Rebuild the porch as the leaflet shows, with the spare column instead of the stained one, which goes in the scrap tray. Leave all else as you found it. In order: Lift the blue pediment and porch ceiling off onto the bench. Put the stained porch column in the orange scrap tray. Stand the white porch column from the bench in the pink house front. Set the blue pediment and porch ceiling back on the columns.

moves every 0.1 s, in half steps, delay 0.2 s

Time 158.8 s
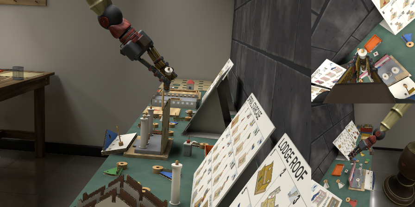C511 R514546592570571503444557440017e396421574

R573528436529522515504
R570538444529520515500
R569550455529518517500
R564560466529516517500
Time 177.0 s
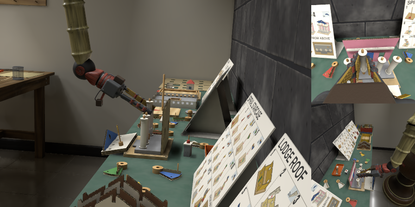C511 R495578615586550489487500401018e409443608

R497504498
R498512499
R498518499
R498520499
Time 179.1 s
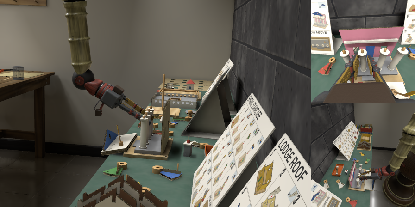C511 R494588615586550489487500401035e413451610

R492494498
R481486500
R467478501
R456472504
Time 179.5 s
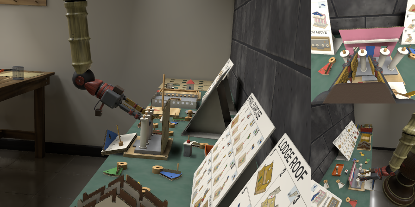C511 R493587616586550489487500401037e413450611

R456472504
R463478504
R477484500
R489492498
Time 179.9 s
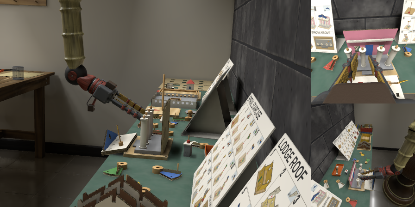C511 R485582617586549489487500401037e408445613

hold
hold
R489494498506502497540
R476492497514502492540
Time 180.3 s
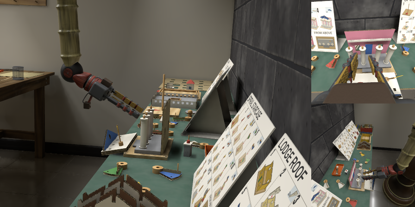C511 R483582617586550489487500401037e407444613

R463490497523504488540
R454490496530504485540
R448490497533506483540
R445490498534506481537
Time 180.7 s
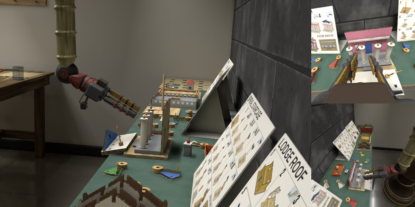C511 R478580617589546492485513402043e405445614

R445488498536506479500
R445488495536506479500
R445488495536506479500
R446488496534506481500
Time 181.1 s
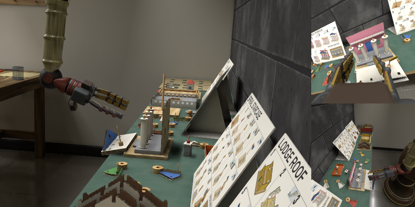C511 R467579617594535499485538409077e403451620

R446490496534506481500
R445490498536506479500
R446494496536506479500
R451498497536506479500
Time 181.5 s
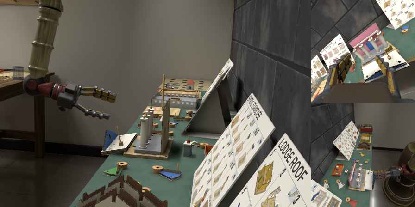C511 R456577616598522502487562422084e399460627

R459508494534506481500
R469522493534506481500
R482536494536506479500
R492548493536506479500
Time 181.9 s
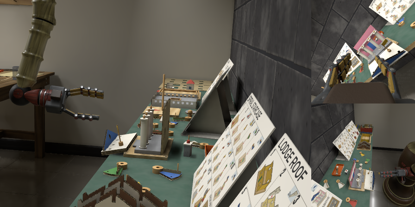C511 R447578616600508501494580441084e395473636

R500558493534504481500e519614530
R505564491534504481500
R508570491535506484500
R507566492536506482500
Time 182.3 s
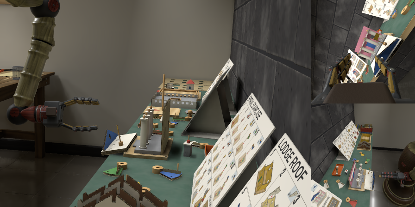C511 R446588615600494498505593463084e397496641

R505564491533504483500
R505562491531504483500
R506548494525504489500
R502532497517502494500
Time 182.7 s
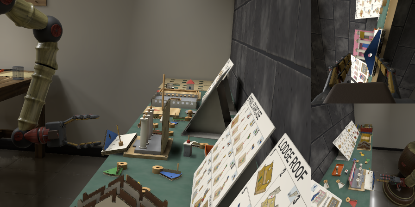C511 R447603614598482491517598486084e396517640

R501512498509500496500
R499502497503500499500
hold
hold
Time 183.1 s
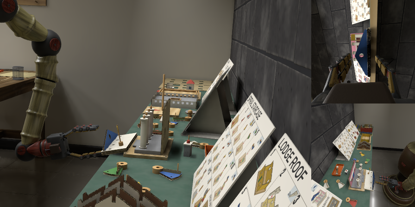C511 R448609613596477487523597497084e396523639

hold
hold
hold
R498496499
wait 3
R514490496502500501500
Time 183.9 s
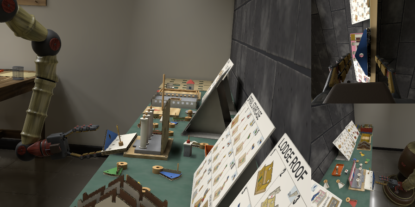C511 R448609613597478487522598497084e395522640

R529486494501500503500
R537484492
R536486491
R534486494
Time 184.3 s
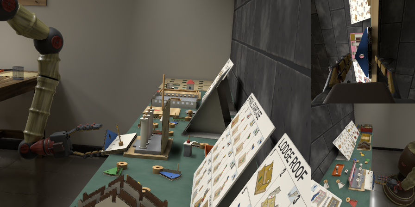C511 R453607613597479487520598497084e400519637

R531488495
R518492497
hold
hold
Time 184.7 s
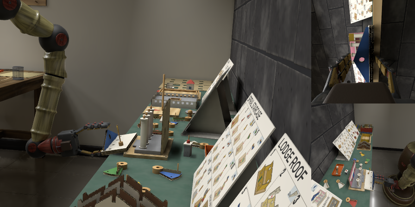C511 R460606612597479487520598497084e405517633

hold
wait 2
R499498497502500501481
hold
hold
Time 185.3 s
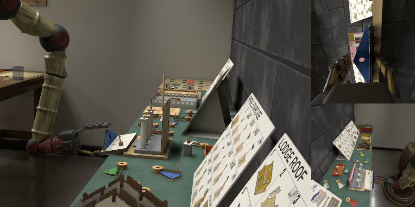C511 R459606612597479487520598497084e405517633

hold
hold
hold
hold
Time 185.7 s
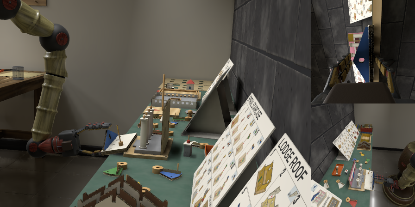C511 R459606612597480487520598497074e405517633

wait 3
R499496497500500500496
hold
R497488498501500503500
R497476498500500507500
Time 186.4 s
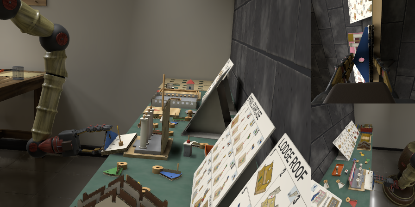C511 R460606612597480487520598497065e405517633

R498460499502500513500
R501444498503500518500
R501428498504500521500
R499416497503500523500
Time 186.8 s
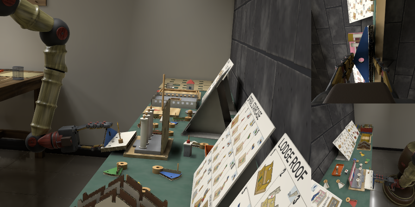C511 R459601612598487487513599498063e404504634

R498408499502502517500
R500400500501502510500
R511400497
R531402495
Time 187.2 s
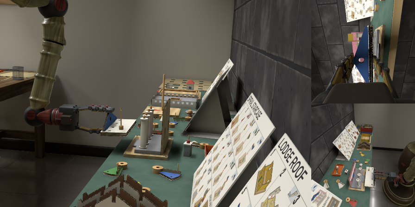C511 R459584612599501487499600500063e401477632

R559422491
R584454487
R592482485
R587496486
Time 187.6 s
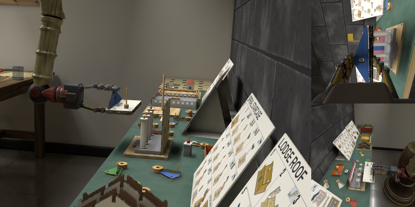C511 R468567611599502487498600500063e404460621

R567498489
R550498490
R532496493
R514498496
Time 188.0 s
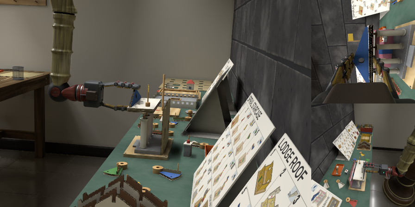C511 R485566609599502486498600500063e411460614

Re516502505
hold
hold
hold
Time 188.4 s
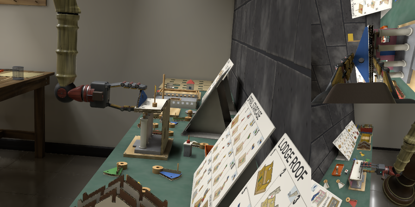C511 R488566608599502486498600500063e412461613

R502502497502500501500
R505506496502500504500
R506510497
R504510498
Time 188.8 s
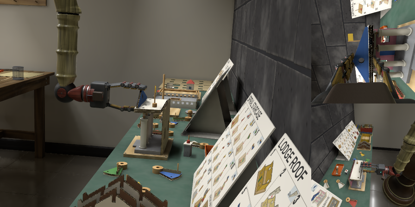C511 R488567608599503486497600501063e413461613

R501510498
R499510497
R498510499
R497510498
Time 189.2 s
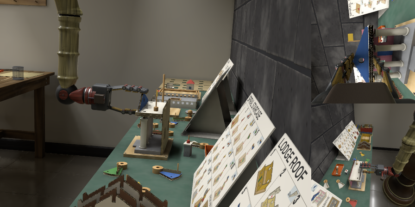C511 R489570608599504486496600501063e414463613

hold
hold
hold
hold
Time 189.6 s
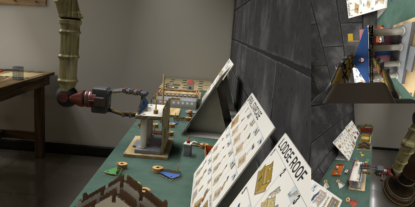C511 R489572608599504486496600501063e414465614

R499498497500500500521
hold
hold
hold
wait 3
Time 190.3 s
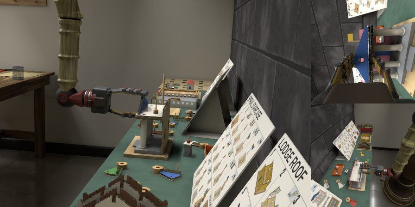C511 R489572608599504486496600501073e414465613

hold
R497496498
R481494500
R461492503
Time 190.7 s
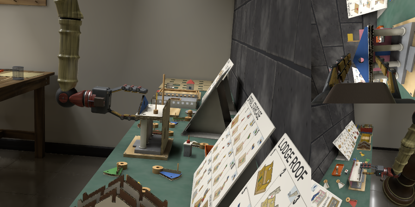C511 R489572608599504486496600501084e414465614

R446484505
R441472505
R449450505
R456432504
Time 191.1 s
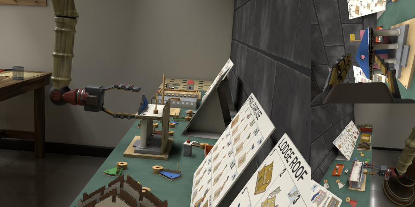C511 R479569609599504487496600501084e409462617

R461420503
R461416503500502500500
R468430502
R478450501
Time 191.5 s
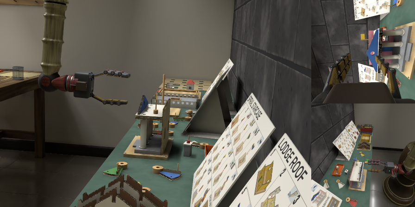C511 R471555611599504487496600501084e399447617

R489474498
hold
hold
hold
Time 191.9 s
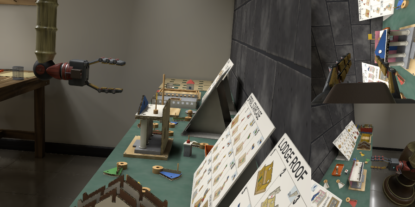C511 R468548611599504486496600501084e395441616

Re510500511
hold
hold
hold
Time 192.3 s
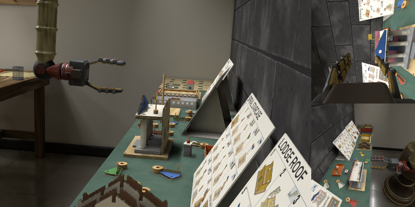C511 R468549611599504486496600501084e395441617

hold
hold
hold
hold
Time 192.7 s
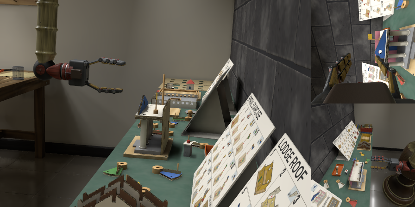C511 R468548611599504486496600501084e395441617

hold
hold
hold
hold
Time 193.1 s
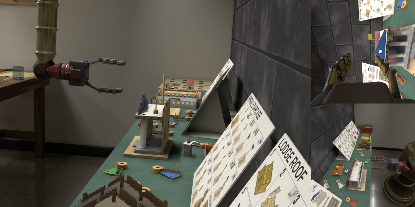C511 R468548611599504486496600501084e395441617

done
